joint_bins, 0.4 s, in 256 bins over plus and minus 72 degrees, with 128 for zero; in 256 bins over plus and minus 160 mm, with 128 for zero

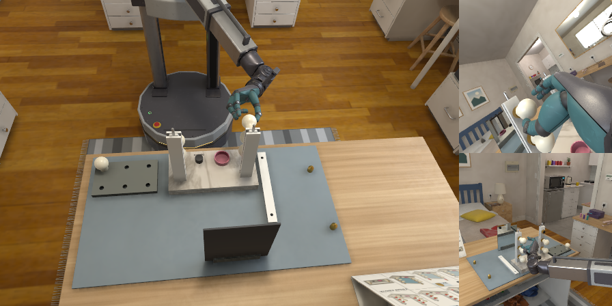R joints -32 77 176 73 64 -3, 787 262 241, 99 9 -8, 12 -91 39, 52, tips 15 13 122, 24 81 123, 7 80 123, -8 30 76, -18 32 67. Torso joints 638. Base. Camera 1414 148 973, -56 6 -83, 4 100 5

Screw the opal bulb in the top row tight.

137 120 117 68 120 96 138 128 128 128 128 128 128 128 128 128 128 128 129 128 128 129 128 128 128 128
